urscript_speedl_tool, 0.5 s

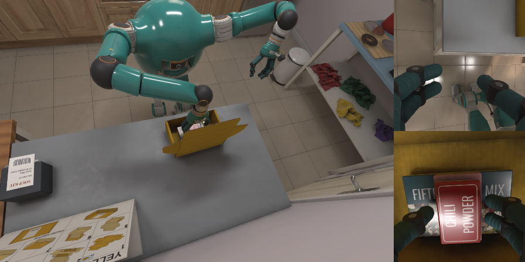R 104 744 342, 3 99 -10, -94 0 -33, 58, tips 0 -38 145, 12 37 147, -12 37 146. L 383 631 599, -15 92 -37, -94 -25 -23, 40, tips 0 29 145, 12 -27 146, -12 -28 146. Base. Camera 798, 14 90 41, 99 -15 0

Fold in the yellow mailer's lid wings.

speedl(in_tool([0.003, 0.001, -0.033, 0.00, 0.00, 0.00]), a=5) # right
rq_move(162) # right
set_thumb([0.000, 0.022, 0.000]) # right
set_index([0.000, -0.022, 0.000]) # right
set_middle([0.000, -0.021, 0.000]) # right
speedl(in_tool([0.018, 0.010, 0.000, -0.02, -0.01, 0.08]), a=5) # left
rq_move(181) # left
set_thumb([0.000, -0.009, -0.002]) # left
set_index([0.000, 0.004, -0.001]) # left
set_middle([0.000, 0.005, -0.001]) # left
set_base([0.000, 0.000, 0.000])
